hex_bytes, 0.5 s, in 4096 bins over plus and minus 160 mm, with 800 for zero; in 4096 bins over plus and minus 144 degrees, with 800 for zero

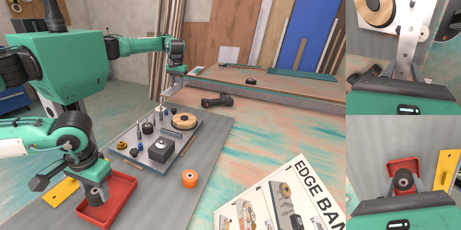R -212 419 289, 0 100 1, -93 0 36, 51. L 18 349 907, 0 100 0, -88 0 48, 43. Base. Camera 1317, 0 51 86, 100 1 0

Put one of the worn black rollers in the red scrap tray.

7F380182F8008008009FC800800800800800800B21800800800
